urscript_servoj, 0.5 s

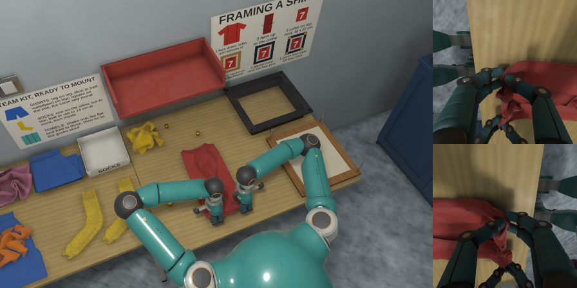R joints 120 54 -65 131 100 -95 -77, 359 -62 54, -1 0 -100, -100 -2 1, 0, tips 0 -7 142, 12 8 145, -12 9 145. L joints 139 58 -87 131 -74 78 100, 361 63 54, -1 0 -100, 100 0 -1, 0, tips 0 6 143, 12 -10 145, -12 -10 145. Torso joints 286. Base. Camera -262 344 1491, 53 -25 -81, -41 -91 1
servoj([2.0865, 0.9489, -1.1386, 2.2804, 1.7536, -1.6532, -1.3515]) # right
rq_move(255) # right
set_thumb([0.000, -0.007, 0.142]) # right
set_index([0.012, 0.008, 0.145]) # right
set_middle([-0.012, 0.009, 0.145]) # right
servoj([2.4240, 1.0182, -1.5271, 2.2802, -1.2906, 1.3599, 1.7406]) # left
rq_move(255) # left
set_thumb([0.000, 0.006, 0.143]) # left
set_index([0.012, -0.010, 0.145]) # left
set_middle([-0.012, -0.010, 0.145]) # left
set_torso([0.286])
set_base([0.000, 0.000, 0.0000])

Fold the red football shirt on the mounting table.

servoj([2.1711, 0.9670, -1.0698, 2.0929, 1.8585, -1.7522, -1.5071]) # right
set_thumb([0.000, 0.010, 0.133]) # right
set_index([0.012, -0.007, 0.138]) # right
set_middle([-0.012, -0.006, 0.138]) # right
servoj([2.5028, 1.0332, -1.4836, 2.0880, -1.1623, 1.4817, 1.5638]) # left
set_thumb([0.000, -0.011, 0.133]) # left
set_index([0.012, 0.006, 0.138]) # left
set_middle([-0.012, 0.006, 0.138]) # left
